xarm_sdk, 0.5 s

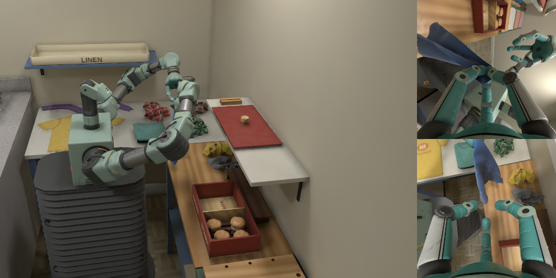R 420 15 350, 2 65 -76, 76 -50 -41, 36, tips 0 -26 147, 23 13 146, -23 13 147. L 422 180 350, -2 -82 -58, 48 -51 71, 0, tips 0 4 148, 6 -4 148, -8 -4 148. Base. Camera 127 -1621 1156, 22 85 -49, 97 -22 4
right.set_servo_cartesian([419.7, 14.6, 350.3, -152.0, -30.3, 41.7])
right.set_gripper_position(217)
right.move_thumb(0.0, -25.9, 146.6)
right.move_index(22.5, 13.4, 146.5)
right.move_middle(-23.1, 12.8, 147.0)
left.set_servo_cartesian([422.1, 179.9, 349.8, 129.1, 23.8, 16.8])
left.set_gripper_position(0)
left.move_thumb(0.0, 3.8, 147.7)
left.move_index(6.0, -4.2, 148.4)
left.move_middle(-7.6, -4.3, 148.4)
base.move(0.0, 0.0, 0.0)

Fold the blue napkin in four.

right.set_servo_cartesian([412.0, 9.6, 331.3, -135.6, -22.5, 17.7])
right.set_gripper_position(216)
right.move_thumb(0.0, -26.6, 146.4)
right.move_index(22.3, 13.4, 146.4)
right.move_middle(-23.0, 12.6, 146.9)
left.set_servo_cartesian([431.5, 179.0, 389.2, 148.1, 16.8, 24.9])
left.set_gripper_position(201)
left.move_thumb(0.0, -20.4, 132.0)
left.move_index(-23.9, 13.8, 123.6)
left.move_middle(23.1, 13.4, 123.7)
